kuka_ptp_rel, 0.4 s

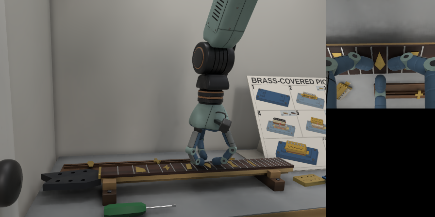R joints 32 18 124 7 32 -51, 324 -208 933, 0 0 -100, 97 24 0, 25, tips 0 -21 133, 18 10 133, -18 10 132. Torso joints 288. Base. Camera 105 328 1157, 54 -83 -16, -83 -55 3

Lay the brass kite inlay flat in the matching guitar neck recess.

PTP_REL {A1 0.59, A2 -8.00, A3 -1.93, A4 -1.25, A5 9.93, A6 1.01}
GRIP(74.1)
SET_thumb({thumb_x 0.0, thumb_y -19.5, thumb_z 13.8})
SET_index({index_x 17.3, index_y 9.8, index_z 13.0})
SET_middle({middle_x -16.9, middle_y 9.8, middle_z 13.2})
